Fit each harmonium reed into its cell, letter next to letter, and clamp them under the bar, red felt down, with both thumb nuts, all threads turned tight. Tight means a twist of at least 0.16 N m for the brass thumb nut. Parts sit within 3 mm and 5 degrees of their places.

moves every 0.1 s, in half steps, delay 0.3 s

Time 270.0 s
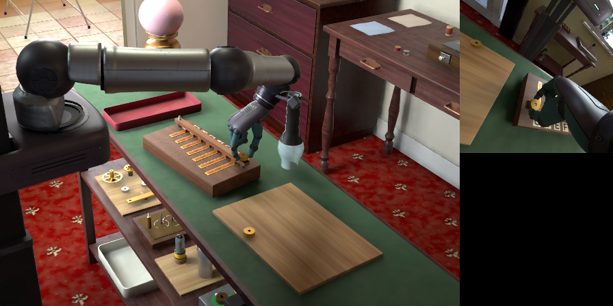C531 R517719612501600500410500457009t515533624i515568625m506545564r490542557l478541552e504636554

Rr500501499
Rt501510497i502488497
Rt501511496i502487496
hold
R498498498500504500500t501511497
R498498498500512500500
R498498500500520500500
R498498500500526500500
R498498498500528500500t501507498i501491498
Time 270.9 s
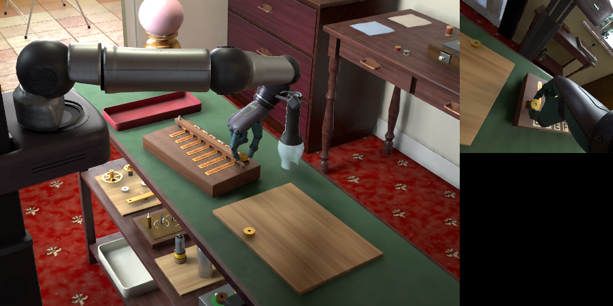C531 R517719612501600500409500458009t515533624i516568625m506545563r490543556l478542551e504636554

R498498498502528500500t501508498i500490498
R498498498502528500500t502510497i500489497
R498498500500528500500t503511497i501487497
R498498500500528500500
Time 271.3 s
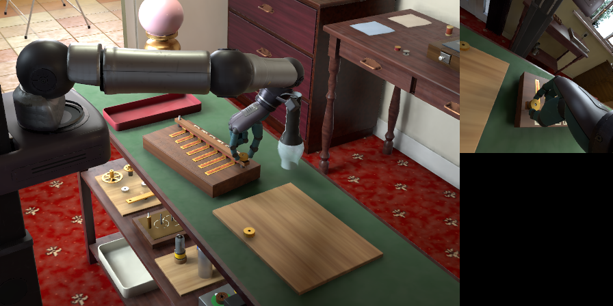C531 R517718611500600499403500474009t514533624i516568625m506545563r490543556l478542551e504636550

R498498498500528500500t504510497i502489497
R498498498500528500500t504512497i501488497
R498500498500528500500
R498498498500528498500
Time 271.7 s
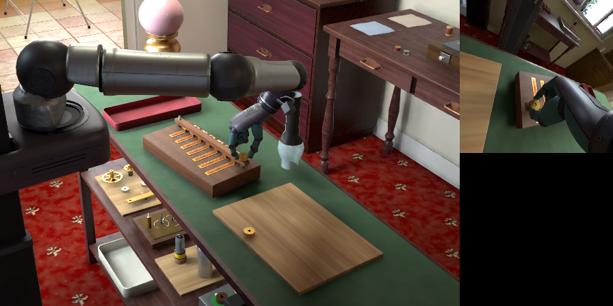C531 R517718611500600499401500488009t513533624i516567625m506545563r490543556l478542551e504636547

R498498500502528498500t506512496
R498498498502528500500
R498500500500528500500
R498500500500528500500
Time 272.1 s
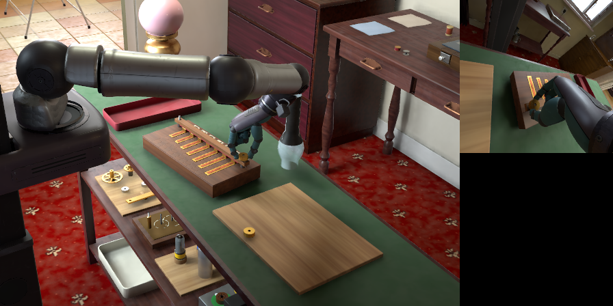C531 R516718611501600499400501506008t512533624i516567625m506545563r490543556l478542551e505636542

R498498500500528500500t508512496i500490497
R498498500500526500500
R498498500500520500500
R498498500500514500500t510512497
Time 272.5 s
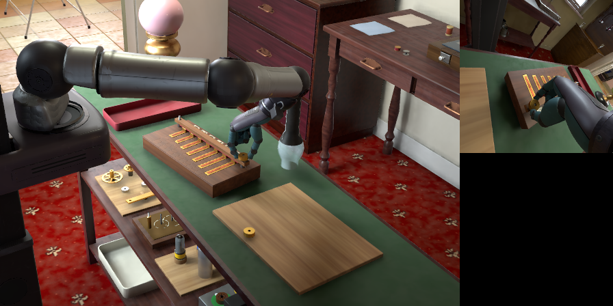C531 R516718611500600499402500520008t512533623i516566625m506545563r490543556l478542551e505635538

R498498500500512498500
R498498498500512498500
R498498498502512500500
R498498498502510500500
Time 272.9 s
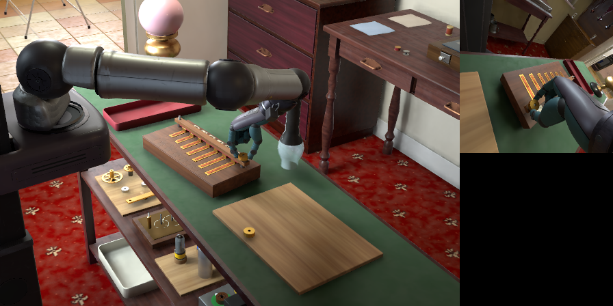C531 R516718611500600499405500530009t511532623i516566625m506545563r490543556l478542551e504635535

R498498500500498500500
hold
hold
hold
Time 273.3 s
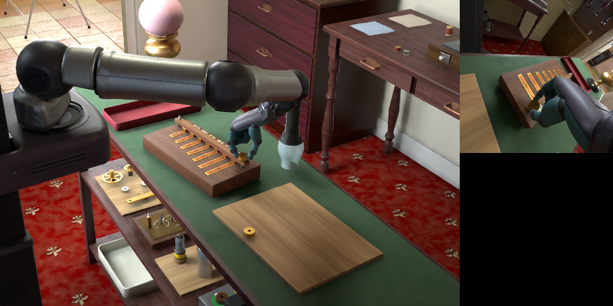C531 R516718611500600500407500536009t511532624i516566625m506545563r490543556l478542551e504635533

hold
Rt506508498i500495499
Rt501501500i500499500
Rt500498500i500502500
Rt501497500i500503500
Rt501498500
